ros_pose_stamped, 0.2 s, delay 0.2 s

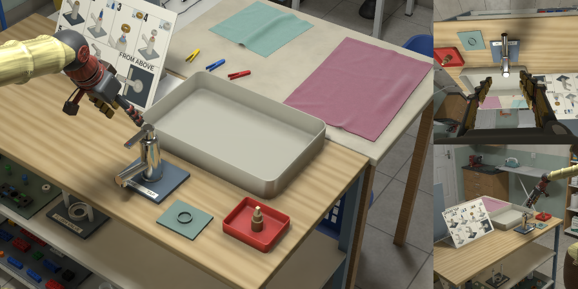R 530 137 266, 47 9 -88, -18 98 0, 70. Camera -201 -964 1299, 51 55 -66, 73 -69 -1
pose: {position: {x: 0.5304, y: 0.1369, z: 0.2659}, orientation: {x: -0.089, y: 0.965, z: 0.023, w: 0.244}}
gripper: {position: 0.0698}

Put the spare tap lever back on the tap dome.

finished: true
